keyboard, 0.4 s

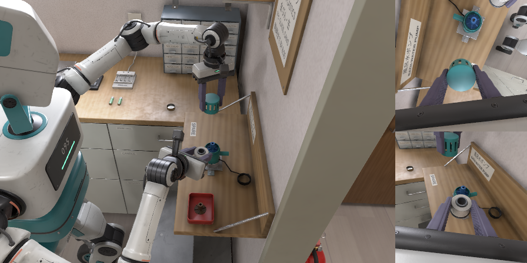R 31 740 671, 39 55 74, 88 0 -47, 44. L 66 694 864, 0 100 0, -90 0 -44, 57. Base. Camera 860, 2 69 72, 100 -3 0

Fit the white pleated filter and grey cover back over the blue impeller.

R> d33 r15 w55 e9 x5 L> x10
